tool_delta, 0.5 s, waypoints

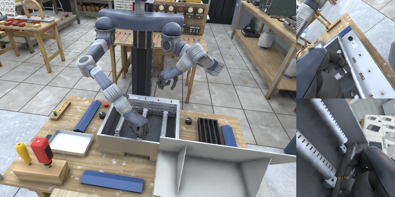R -15 662 571, 2 92 -38, 99 -9 -15, 0, tips 18 34 106, 19 55 108, 6 43 71, -10 40 63, -21 39 57. L 120 538 808, 0 100 0, 99 0 -15, 35, tips 15 -22 124, 24 -72 125, 6 -72 125, -10 -40 66, -21 -39 59. Base. Camera 761, 2 61 79, 100 -4 0

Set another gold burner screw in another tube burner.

R503498506500500500501t500502499i500498499m500500500r500500500l499500501 L500500500500500500499t500499500i500501500m500500500r500499499l500500499 B501500500
